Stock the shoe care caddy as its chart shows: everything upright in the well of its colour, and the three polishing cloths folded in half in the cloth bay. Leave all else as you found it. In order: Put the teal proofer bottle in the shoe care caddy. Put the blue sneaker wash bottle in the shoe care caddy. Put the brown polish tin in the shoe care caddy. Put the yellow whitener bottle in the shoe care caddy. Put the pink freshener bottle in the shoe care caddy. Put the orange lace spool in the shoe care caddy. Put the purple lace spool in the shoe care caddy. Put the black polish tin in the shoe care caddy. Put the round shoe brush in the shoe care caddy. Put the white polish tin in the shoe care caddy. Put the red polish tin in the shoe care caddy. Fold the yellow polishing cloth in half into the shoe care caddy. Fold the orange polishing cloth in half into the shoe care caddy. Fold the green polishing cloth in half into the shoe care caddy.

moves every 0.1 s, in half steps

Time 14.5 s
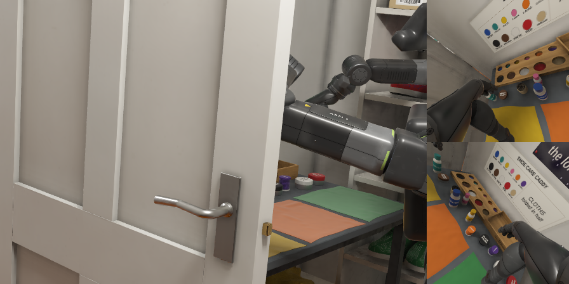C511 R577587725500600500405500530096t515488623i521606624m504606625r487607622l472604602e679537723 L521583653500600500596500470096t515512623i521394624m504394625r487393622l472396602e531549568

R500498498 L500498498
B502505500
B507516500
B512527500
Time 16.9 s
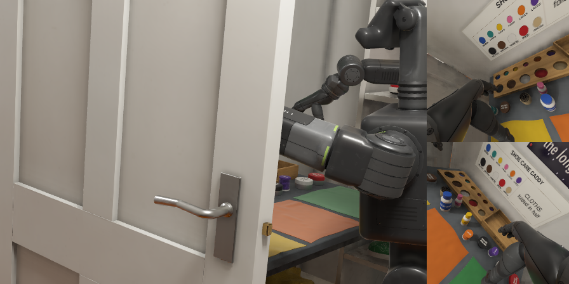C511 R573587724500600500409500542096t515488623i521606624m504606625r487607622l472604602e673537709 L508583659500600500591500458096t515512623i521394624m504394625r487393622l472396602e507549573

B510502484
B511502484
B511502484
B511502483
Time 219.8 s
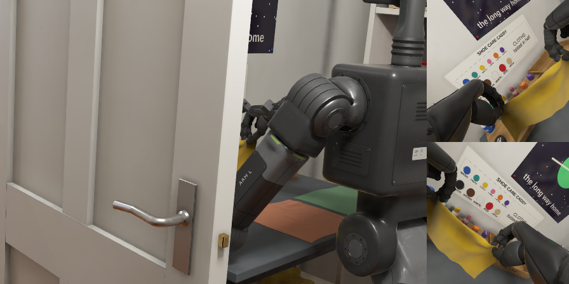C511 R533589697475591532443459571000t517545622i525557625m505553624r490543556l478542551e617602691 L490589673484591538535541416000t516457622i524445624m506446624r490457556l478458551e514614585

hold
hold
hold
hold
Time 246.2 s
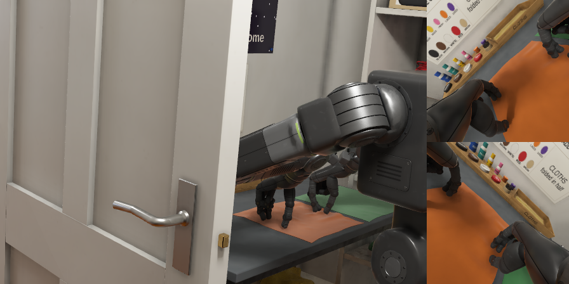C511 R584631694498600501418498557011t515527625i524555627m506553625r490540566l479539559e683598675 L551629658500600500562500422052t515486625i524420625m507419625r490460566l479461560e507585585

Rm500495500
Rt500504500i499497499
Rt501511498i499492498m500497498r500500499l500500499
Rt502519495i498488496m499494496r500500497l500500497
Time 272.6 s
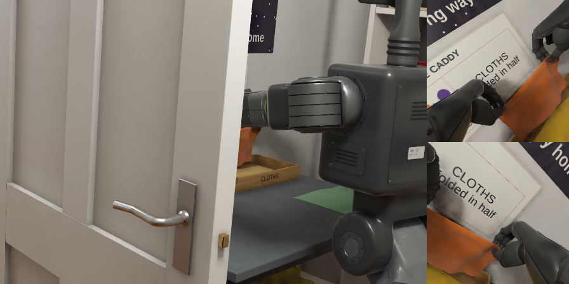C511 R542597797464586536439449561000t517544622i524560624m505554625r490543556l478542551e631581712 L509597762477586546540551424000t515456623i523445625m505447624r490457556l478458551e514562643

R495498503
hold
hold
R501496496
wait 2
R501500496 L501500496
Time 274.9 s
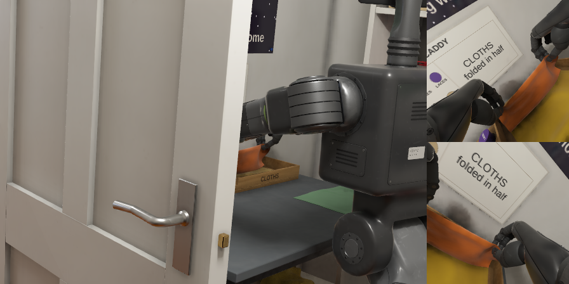C511 R551612789466588534438452562000t517544622i524560624m505554625r490543556l478542551e642591708 L518611753478588542541548422000t515456623i523445625m505447624r490457556l478458551e512571639

R519516482 L519518482495498497500e502502500
R519516482495500495500 L517518481495500497500e500502498
R517516481495500495500 L517518481495498497500
R516514483495500495500 L519516480493498496500
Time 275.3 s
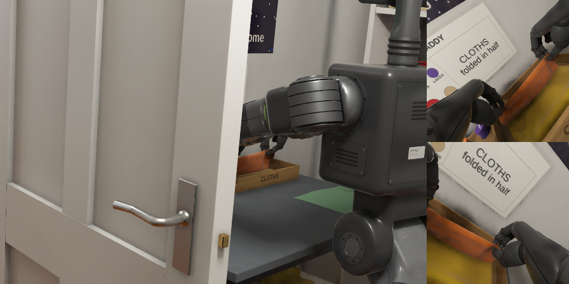C511 R555616786469590531436456563000t517544622i524560624m505554625r490543556l478542551e645592707 L522615750479590539543544421000t515456623i523445625m505447624r490457556l478458551e512572638

R517518481495500495500 L519518480493498496500
R518514484495500495500 L519516482493500496500
R518514484493500494500 L519514482493500496500
R516510485495500495500 L516512483493500496500
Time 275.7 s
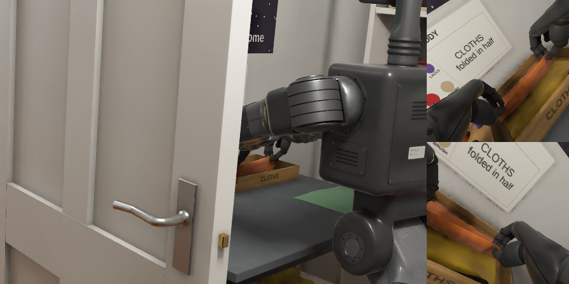C511 R558619783472592527435461565000t517544622i524560624m505554625r490543556l478542551e648593706 L526619747481592534544539419000t515456623i523445625m505447624r490457556l478458551e513574638

R513508487495500495500 L514510483495498497500
R511508488497500495500 L511510486497498497500
R509506488497500497500 L511508488497498497500
R506504491499500498500 L507506489
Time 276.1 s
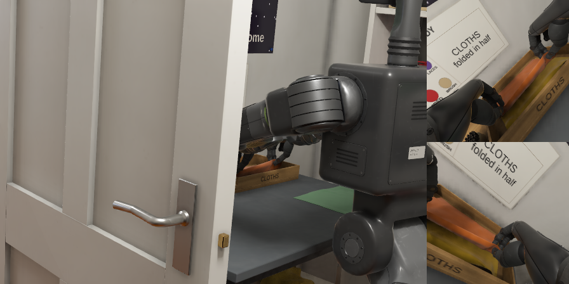C511 R561622781475594525434465566000t517544622i524560624m505554625r490543556l478542551e650594705 L528622744483594531546535419000t515456623i523445625m505447624r490457556l478458551e514575638

R506502493499500498500 L506502491498500500500
L501500494498500500500
hold
hold
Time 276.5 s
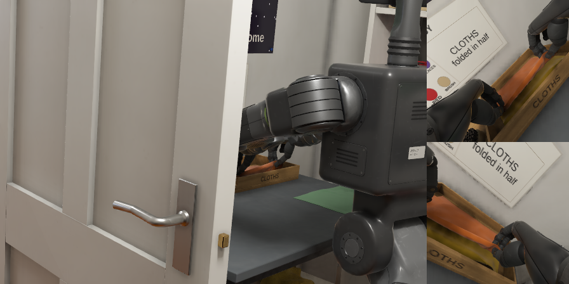C511 R561622780476594524433466566000t517544622i524560624m505554625r490543556l478542551e651594705 L529622744483594530546534418000t515456623i523445625m505447624r490457556l478458551e514575637

hold
R498496500 L496496499502500500500
R495494503501500502500 L494494501
R493492504 L489492504503502503500
R490490508503500503500 L488490507503502503500
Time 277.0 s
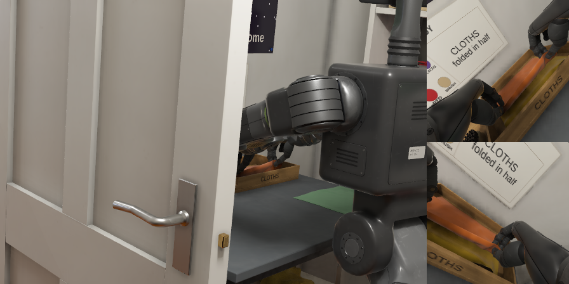C511 R561622781475594525434465566000t517544622i524560624m505554625r490543556l478542551e650593705 L528622744483594531546535418000t515456623i523445625m505447624r490457556l478458551e514575637

R488488509505500503500 L485490511505502503500
R485486511505500505500 L483488512505500503500
R483484512505500505500 L478486513507500504500
R480482516507500506500 L478484515507502504500e501488506
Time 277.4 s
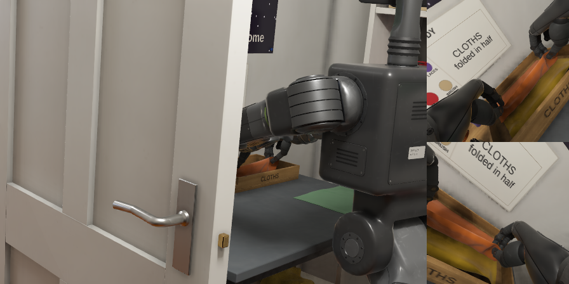C511 R558620784472592527435461565000t517544622i524560624m505554625r490543556l478542551e648593706 L525620748481592534544539419000t515456623i523445625m505447624r490457556l478458551e514574638

R480482516507500506500 L477482517509502504500
R479482518507500506500 L476480517509502504500
R480476516506500508500 L477478517507502504500
R480474516506500508500 L477474517507502504500
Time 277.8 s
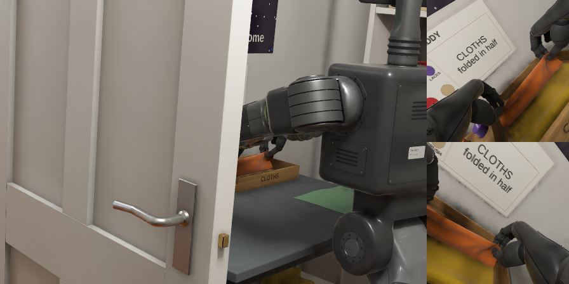C511 R554617788468590531436456563000t517544622i524560624m505554625r490543556l478542551e643592707 L520617752479590539542544421000t515456623i523445625m505447624r490457556l478458551e514573639

R482472514507500506500 L480472516507502504500
R480470514507500506500 L480472516507502504500
R482472514505500505500 L478472513507500504500
R482472514505500505500 L478472515507502504500
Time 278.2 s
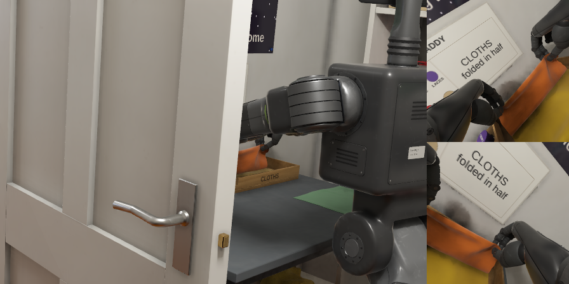C511 R550612791465587534438451561000t517544622i524560624m505554625r490543556l478542551e640590708 L516612756477587543540549423000t515456623i523445625m505447624r490457556l478458551e514571640

R482472514505500503500 L478472515505502503500
R481472512503500503500 L478472513503500503500
R483472512 L481472512504500501500
R485474511501500502500 L483474512
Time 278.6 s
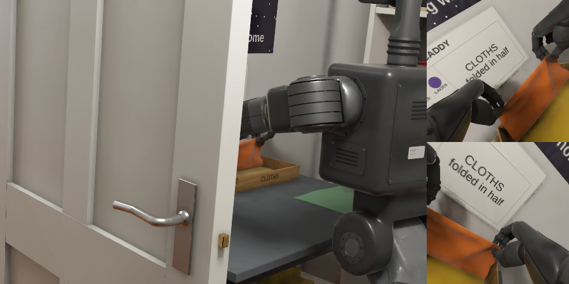C511 R546607795463586536439448560000t517544622i524560624m505554625r490543556l478542551e636587710 L512607759476586546539552424000t515456623i523445625m505447624r490457556l478458551e515568641

R486478509 L483478510502500500500
R488482509 L486482509
R490492508502500500500 L488492506502500500500
R493500504 L491500504
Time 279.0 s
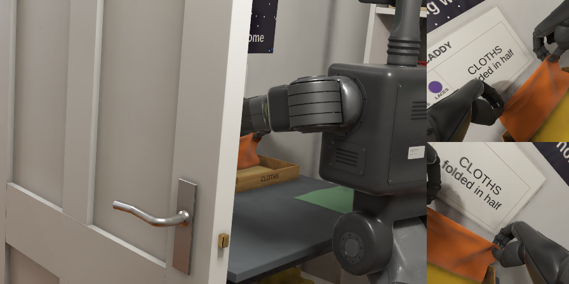C511 R544604797462585537439448560000t517544622i524560624m505554625r490543556l478542551e632584711 L509604762476585547539552424000t515456623i523445625m505447624r490457556l478458551e516566643

R496506501 L494506501
R499504498 L496506499
hold
R501500496
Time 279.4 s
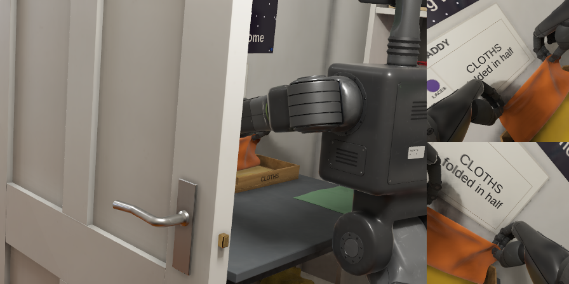C511 R543606797462585537439447560000t517544622i524560624m505554625r490543556l478542551e631584711 L508605763476585547539553424000t515456623i523445625m505447624r490457556l478458551e518567643

hold
hold
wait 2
R501500494 L502500492
R504502493 L504502491
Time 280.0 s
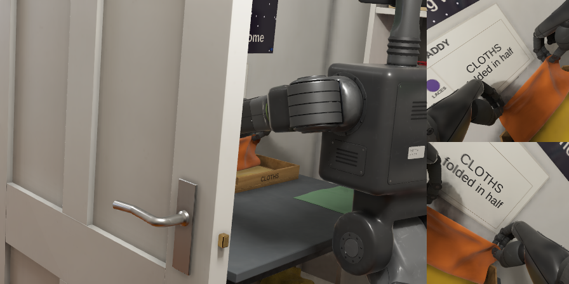C511 R543606797462585537439447560000t517544622i524560624m505554625r490543556l478542551e631584710 L509606762476585547539553424000t515456623i523445625m505447624r490457556l478458551e517567643

R508506492 L507508489
R509506490 L509508490
R511510488 L511512486498500500500e497502497
R513514487499502498500 L512514484
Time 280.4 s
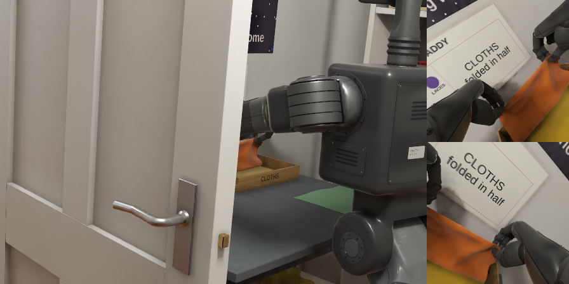C511 R545608796462585537439447560000t517544622i524560624m505554625r490543556l478542551e634586710 L511608761476585546539552424000t515456623i523445625m505447624r490457556l478458551e516568642

R516516485e519508498 L514516483498500500500
R516518483499500498500 L517518481
R516518483497500497500 L517518481497498497500
R516518483497500497500 L517520481495498497500
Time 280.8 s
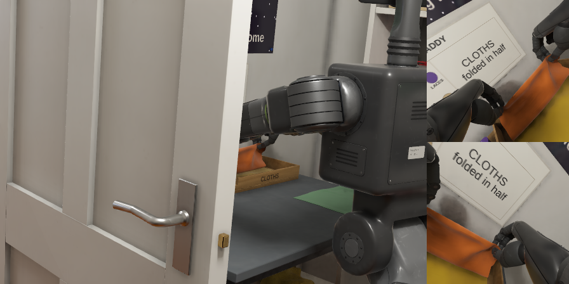C511 R548612793464586536439450561000t517544622i524560624m505554625r490543556l478542551e638588709 L514612758477586545540551424000t515456623i523445625m505447624r490457556l478458551e515570641

R516518483497500495500 L517518481495498497500
R517520481495500495500 L519518480494500499500
R517516481495500495500 L519518480495498497500
R519516482495500495500 L517518479495498497500
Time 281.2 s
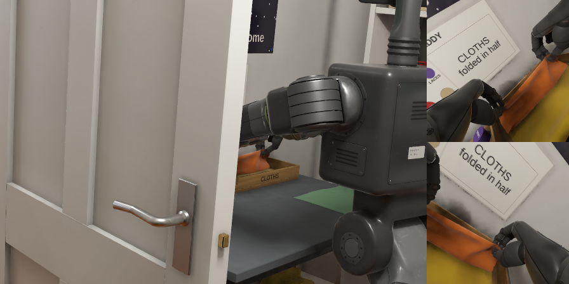C511 R552617790467588533437453562000t517544622i524560624m505554625r490543556l478542551e641590708 L518616754478588541542547422000t515456623i523445625m505447624r490457556l478458551e515572640

R519514482497500495500 L519516480495498497500
R518514484495500495500 L519514482495498497500
R516514483495500495500 L519514482493498496500
R516512483495500495500 L519514482493500496500
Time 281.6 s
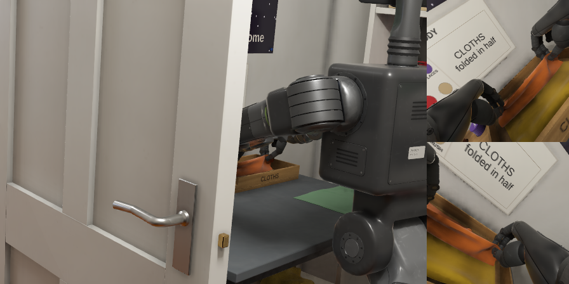C511 R555620787470590530436457564000t517544622i524560624m505554625r490543556l478542551e644592707 L522620751479590537544543421000t515456623i523445625m505447624r490457556l478458551e515574639

R516512483495500495500 L517512481493500496500
R516510485495500495500 L514510483495500497500e498498500
R511506488 L511508486495498497500
R509504490497500497500 L509504488
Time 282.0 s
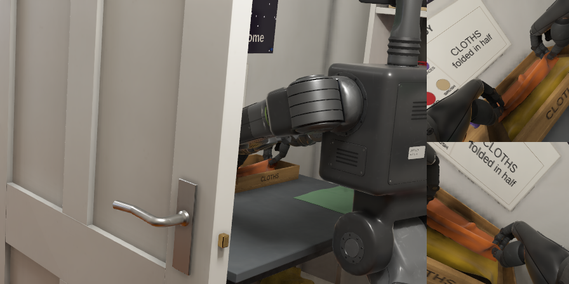C511 R558622784472592528435461565000t517544622i524560624m505554625r490543556l478542551e647593706 L524622748481592534545539420000t515456623i523445625m505447624r490457556l478458551e515574639

R508504492 L509504490
R506502493499500498500 L506502491498500500500
R503500495
hold
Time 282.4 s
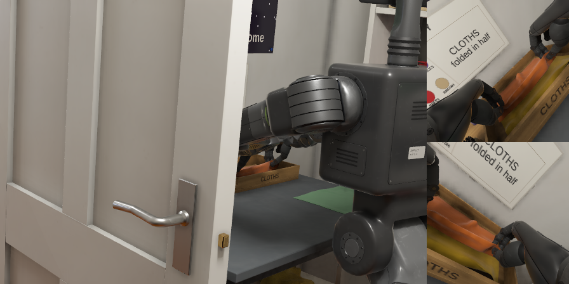C511 R559623784474593527434462565000t517544622i524560624m505554625r490543556l478542551e648593706 L526623747482593533545538419000t515456623i523445625m505447624r490457556l478458551e515575639

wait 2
R501496496 L501498496
R503496497 L501498494
R503498495 L504498491
R503498495 L504498491
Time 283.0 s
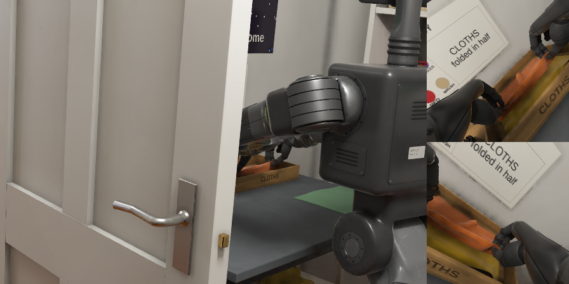C511 R559623783474593527434462565000t517544622i524560624m505554625r490543556l478542551e649593706 L526623747482593533545538419000t515456623i523445625m505447624r490457556l478458551e515575638

R503498495 L504498493
R505496497 L503498495
L501498494
hold
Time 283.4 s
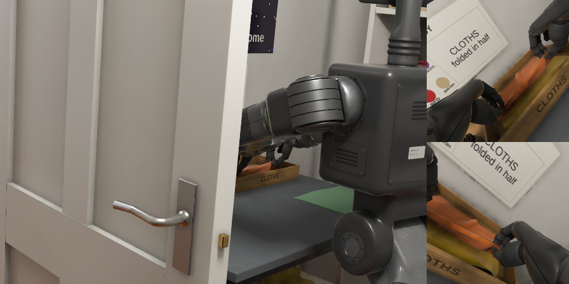C511 R560623783474593527434462565000t517544622i524560624m505554625r490543556l478542551e649593705 L527623746482593533545538419000t515456623i523445625m505447624r490457556l478458551e515576638

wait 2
Rt501516493
R501496496t500508497i499496499m501496497r500499502l500500501 Lt502491496i499505498m501503498r500501502l500501501
Rt499494500i500503500m501506499r500499503l501498503 L501496496t501506500i500495500m501493500r500501504l501501502
Rt498483502i500507501m501512500r500498508l501498507 Lt500516502i501488501m501487501r500503507l501502507
Rt497481502i500508501m500513500r500499505 Lt499518502i501488500m501486501r500502508l500502505
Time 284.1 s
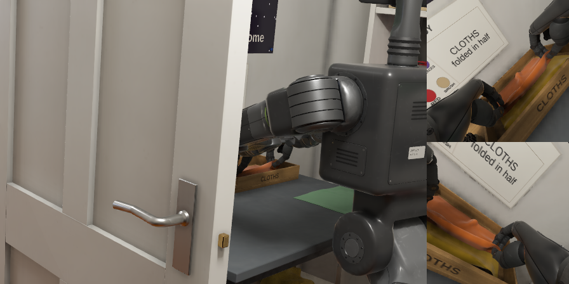C511 R560623783474593527434462565006t517540623i524562624m506559624r490542559l479540554e650593705 L527623746481593533545538419005t516461623i523441625m506441624r490459560l479459554e515576638

Rm500509501 Lm501491501l500501503
Rt500494500i500502500r500500502l500500502 Lt500506500i500497500r500500502l500500502
Rt500499500 Lt500501500r500500501
Rr500500502
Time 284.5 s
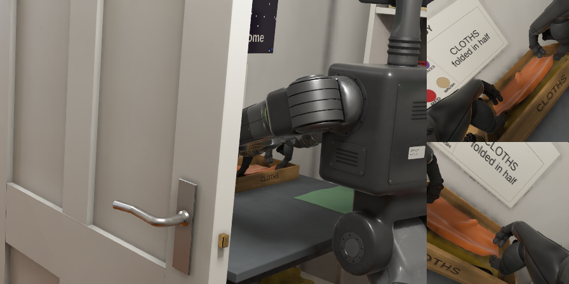C511 R560623783474593527434462565027t515526624i524567625m506568625r490541564l479539559e650593705 L527623746481593533545538419027t515474624i524432626m507432625r490460565l478460558e514576638

R501496496m500499500r500500502l500500501 Lr500500501l500500501
R501496494 L501496496
R503496495r500499501 L503496495
R503496495 L503496495l501500501
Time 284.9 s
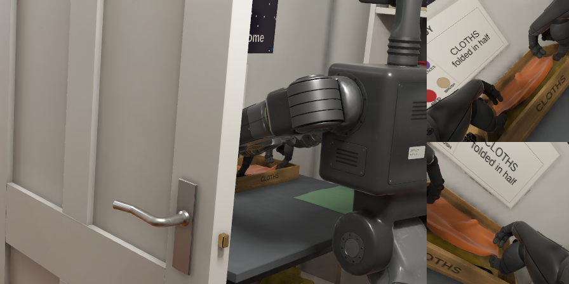C511 R560623782474593527434462565026t515526624i524567625m506567625r490540566l478539560e650593705 L527623746482593533545538419027t515474624i524433626m507432625r490460566l478461559e514576638

R503496495 L503496495
R503496495 L501496494
L501496494
R501494496
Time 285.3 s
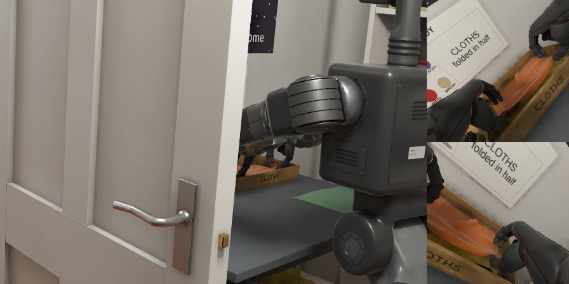C511 R561623782474593527434462565026t515526624i524567625m506567625r490540566l478539560e651594705 L528623745482593533545538419027t515474624i524433626m507432625r490460566l479461560e514576638

L501496496
hold
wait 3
R501494496498500500500 L501494496
R503488495 L501488494499500498500
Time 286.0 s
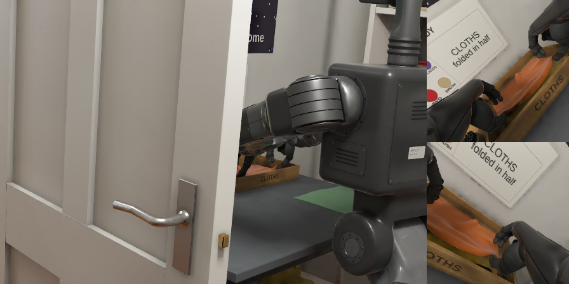C511 R561622782474593526434463566026t515526624i524567625m506567625r490540566l478539560e651593705 L528622745482593533545537419027t515474624i524433626m507432625r490460566l479461560e514576638

R503484495499500498500 L501484494497500497500
R504480493499500498500 L502480492
R506478491497500495500 L506478491496500499500
R507474489495500495500 L507476487495500497500
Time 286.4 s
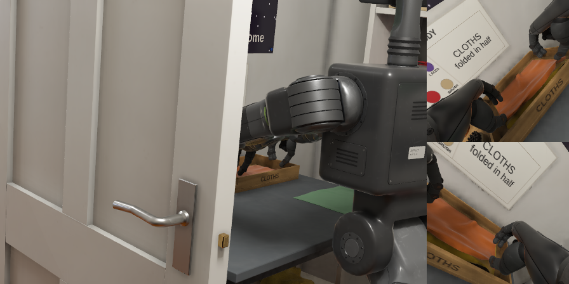C511 R562619781476594525433466566026t515526624i524567625m506567625r490540566l478539560e652592706 L529619744483594530546535418026t515474624i524433626m507432625r490460566l479461560e513574637

R509472486495500495500 L511474486493500496500
R512472482495500495500 L512472482493500496500
R516470477493500494500 L519470482493500496500
R516472475493500494500 L520472478493500496500
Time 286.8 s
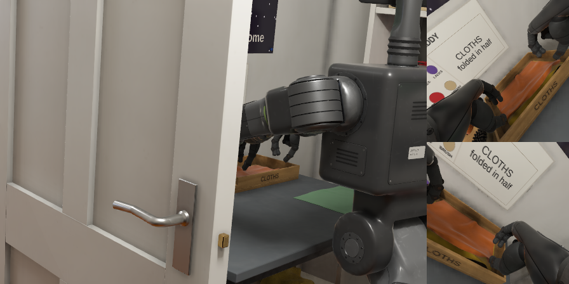C511 R565614777479596521432471568026t515526624i524567625m506567625r490540566l478539560e654590707 L532614741485596526547529417026t515474624i524433626m507432625r490460566l479461560e511572638

R517474473493502494500 L521476478493500494500e493482503
R516478475496502493500 L520478478493500494500e495484503
R514480476495502495500 L515480481493500496500
R513480480495500495500 L515482481493500496500
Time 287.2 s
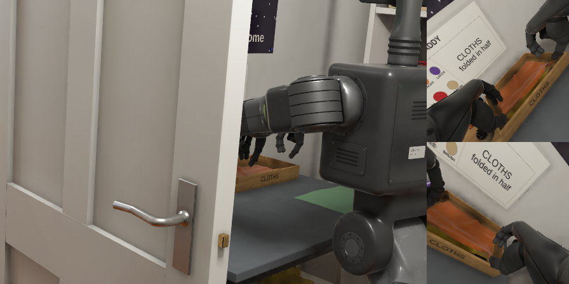C511 R568610773483597518432475569026t515526624i524567625m506567625r490540566l478539560e657589708 L536610737488597521547524415026t515474624i524433626m507432625r490460566l479461560e510569638

R510482482495500495500 L512484484
R508484485 L511486486497500497500
R507488487497500497500 L507488489496500499500
R507490489 L506490491
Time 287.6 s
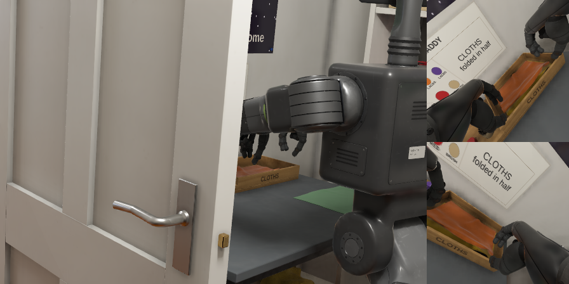C511 R570608770485598515432479570026t515526624i524567625m506567625r490540566l478539560e659587708 L538608735489598518548521415026t515474624i524433626m507432625r490460566l479461560e510568638

L505492495
hold
hold
hold
Re493508496
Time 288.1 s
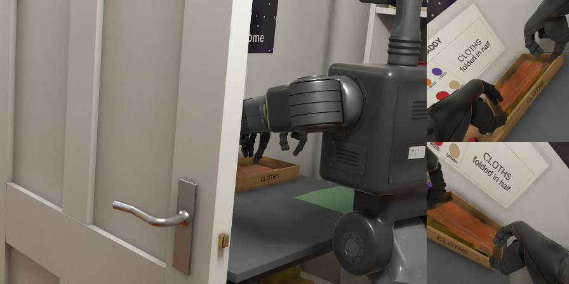C511 R570608770485598515432479570026t515526624i524567625m506567625r490540566l478539560e659587708 L538608735490598518548521415026t515474624i524433626m507432625r490460566l479461560e510568638

Re480526489 L499498496
Re468540480
Re459546474
Re455544473
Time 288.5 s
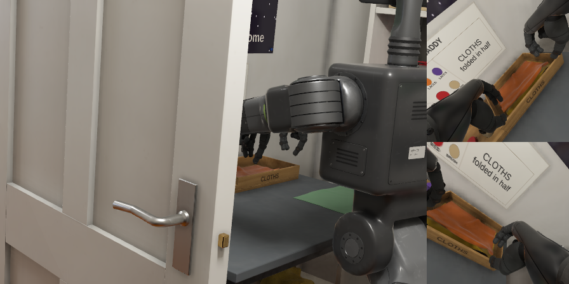C511 R570608770485598515432479570026t515526624i524567625m506567625r490540566l478539560e654593705 L538608734489598518548521415026t515474624i524433626m507432625r490460566l479461560e510568638

Re453542473
Re462530479
hold
hold
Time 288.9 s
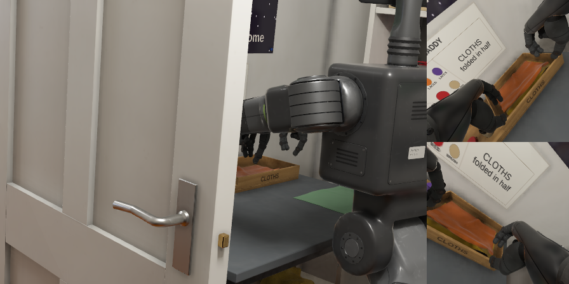C511 R570608770485598515432479570026t515526624i524567625m506567625r490540566l478539560e647599701 L538608734489598518548521415026t515474624i524433626m507432625r490460566l479461560e510568638

hold
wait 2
B495500496
B482501488
B466503477
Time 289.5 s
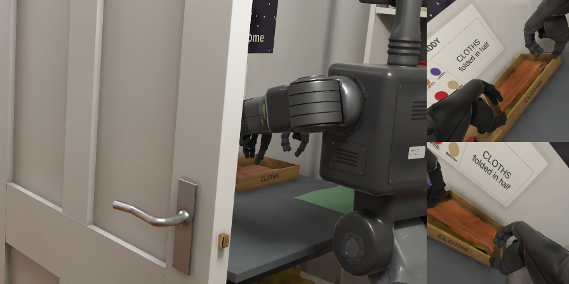C511 R573609769486598514432480571026t515526624i524567625m506567625r490540566l478539560e650599698 L541609734490598518547520414026t515474624i524433626m507432625r490460566l479461560e512568637

B455505469
B453505467
B460504473
B475502483
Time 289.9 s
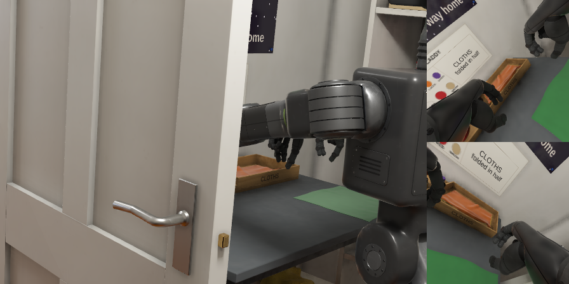C511 R598607753487598517439478576026t515526624i524567625m506567625r490540566l478539560e667599678 L563607721491598520539522410026t515474624i524433626m507432625r490460566l479461560e524568629

hold
hold
hold
hold
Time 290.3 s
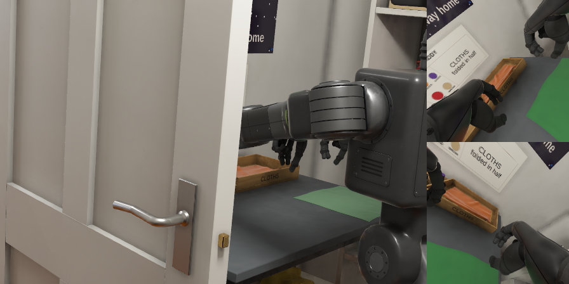C511 R599609754487598516440480577026t515526624i524567625m506567625r490540566l478539560e669599676 L563609722492598519538520410026t515474624i524433626m507432625r490460566l479461560e526568628

hold
hold
hold
hold
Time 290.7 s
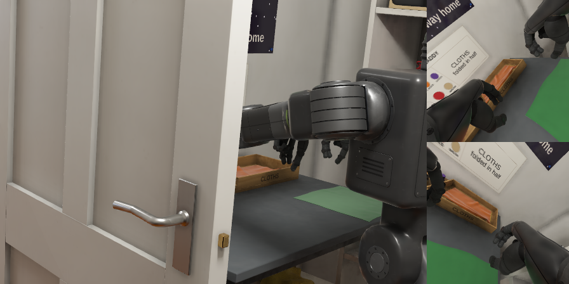C511 R600608752487598516440479577026t515526624i524567625m506567625r490540566l478539560e669599675 L564608720491598519538521410026t515474624i524433626m507432625r490460566l479461560e526568628

hold
hold
hold
R505498495t500494500i500506500m500507500 L503498495t500505500i500495500m500495500
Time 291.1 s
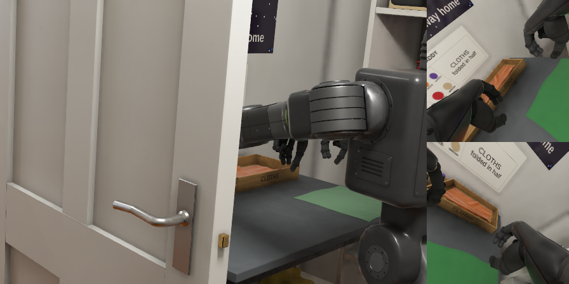C511 R600608753487598516440479577026t515526624i524567625m506567625r490540566l478539560e669599675 L564608721492598519538521410026t515474624i524433626m507432625r490460566l479461560e526568628

R508500494498500500500t500488500i500512500m500512500 L508500494498498500500t500511500i500489500m500489500
R512504493499500498500t500483500i500516500m500517500 L514504493t500516500i500484500m499484500
R516504491499498498500t500482500i500518500m500518500 L521504490497498497500t500518500i500482500m499482500
R523508491497498497500t500482500i500518500m500518500 L525508489497498497500t500519500i500482500m500482500
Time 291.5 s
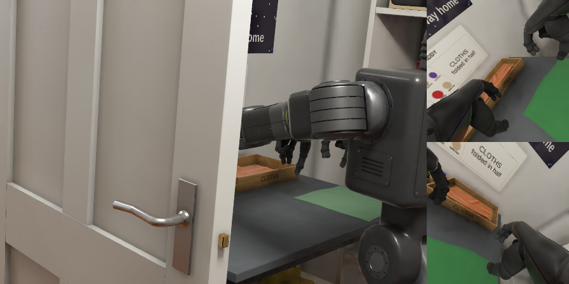C511 R602609752488598515439480577058t515510624i524584625m506584625r490540566l478539560e671600675 L566609720492598518539519410057t515489625i524417626m506417625r490460566l479461560e527568629

R527508490495498497500t500484500i500515500m500515500 L532508487497498497500t500517500i500484500m500484500e518492512
R530510486495498495500 L534510485495496497500e519484515
R534510485495498495500i500504500 L539510484495496497500e523486516
R537514484495498495500 L543514481493496496500
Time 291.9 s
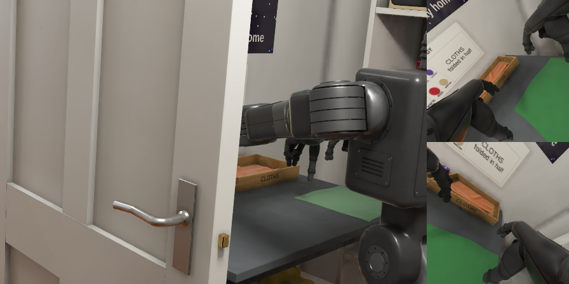C511 R608611750490599512438485577089t515495624i524598625m506598625r490540566l478539560e675600674 L573611718494599514542516410089t515505625i524401626m506401625r490460566l479461560e531567631

R541514485495498495500m500501500 L546516480493496496500
R541514483493498494500 L548514480493496496500
R541514483493498494500 L547514482493496496500
R539514482493498494500 L547514482493496496500
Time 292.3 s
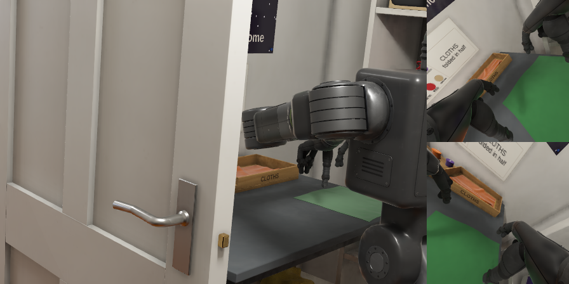C511 R616614747494600508436490576090t515494624i524599625m506599625r490540566l478539560e681600671 L583614714496599509544510411090t515506625i524401626m506401625r490460566l479461560e537569633

R539514482493498494500 L546516480493496496500
R541514483493498494500 L546514480493494496500
R539516484495498495500 L545514482493494496500
R534520485495498495500 L542518485493496496500
